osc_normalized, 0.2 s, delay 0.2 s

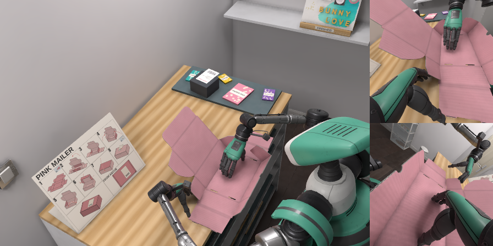R 471 -37 874, 2 2 -100, -4 100 2, 96, tips 15 -12 123, 21 104 125, 5 106 124, -12 107 122, -28 105 102. L 505 247 899, -40 -13 -91, -60 79 15, 96, tips 15 12 123, 21 -106 124, 4 -106 125, -13 -106 122, -28 -103 103. Base. Camera -125 856 2173, 51 -52 -69, -76 -64 -8

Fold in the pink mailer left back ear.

[0.000, 0.000, 0.000, 0.000, 0.000, 0.000, -1.00, 0.000, 0.000, 0.000, 0.000, 0.000, 0.000, 0.000, 0.000, 0.000, 0.000, 0.000, 0.000, 0.000, 0.000, 0.000, -0.097, -0.050, 0.055, -0.006, -0.005, -0.061, -1.00, 0.000, 0.000, 0.000, 0.000, 0.000, 0.000, 0.000, 0.000, 0.000, 0.000, 0.000, 0.000, 0.000, 0.000, 0.000, 0.000, 0.000, 0.000]
